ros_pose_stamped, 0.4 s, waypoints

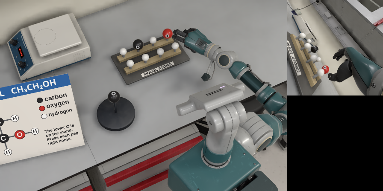R 607 -372 122, 82 -5 -57, 53 45 72, 55, tips 15 11 124, 24 80 126, 6 83 125, -10 40 66, -21 39 60. Camera -275 477 1528, 45 -33 -83, -61 -79 -1
pose: {position: {x: 0.6072, y: -0.3725, z: 0.1219}, orientation: {x: 0.474, y: 0.750, z: 0.221, w: 0.406}}
gripper: {position: 0.0553}
thumb: {thumb_x: 0.0152, thumb_y: 0.0108, thumb_z: 0.1244}
index: {index_x: 0.0237, index_y: 0.0796, index_z: 0.1256}
middle: {middle_x: 0.0060, middle_y: 0.0828, middle_z: 0.1254}
ring: {ring_x: -0.0098, ring_y: 0.0401, ring_z: 0.0663}
little: {little_x: -0.0215, little_y: 0.0393, little_z: 0.0597}

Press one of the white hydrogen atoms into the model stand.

pose: {position: {x: 0.6157, y: -0.3749, z: 0.1004}, orientation: {x: 0.474, y: 0.749, z: 0.221, w: 0.406}}
gripper: {position: 0.0439}
thumb: {thumb_x: 0.0152, thumb_y: 0.0165, thumb_z: 0.1243}
index: {index_x: 0.0240, index_y: 0.0757, index_z: 0.1255}
middle: {middle_x: 0.0060, middle_y: 0.0763, middle_z: 0.1254}
ring: {ring_x: -0.0098, ring_y: 0.0402, ring_z: 0.0661}
little: {little_x: -0.0213, little_y: 0.0393, little_z: 0.0597}
